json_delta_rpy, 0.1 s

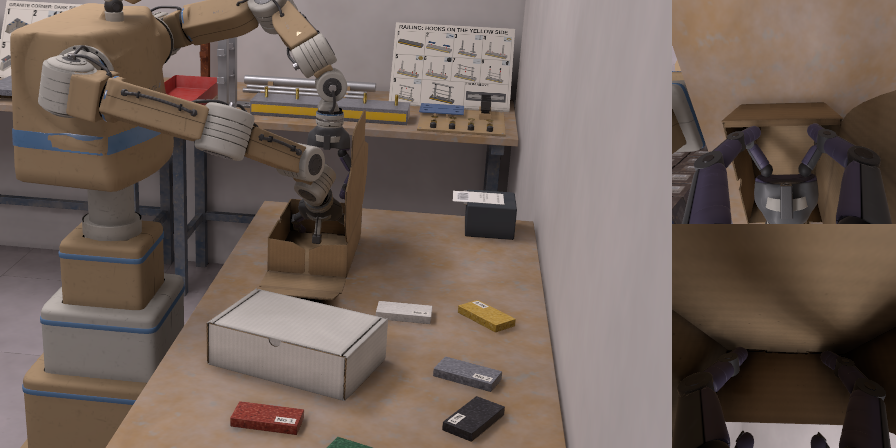R 460 73 17, 1 72 -70, -100 2 0, 86, tips 0 -51 146, 0 51 146. L 459 90 102, 0 -3 -100, 100 0 0, 54, tips 0 35 146, 0 -35 146. Base. Camera 715 -2002 786, -10 94 -34, 99 12 3

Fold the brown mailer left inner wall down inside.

{"right": {"grip": 0.56}, "left": {"position": {"x": -0.2, "y": -1.0, "z": -0.6}, "rotation": {"roll": -0.1, "pitch": 0.0, "yaw": -0.4}}}
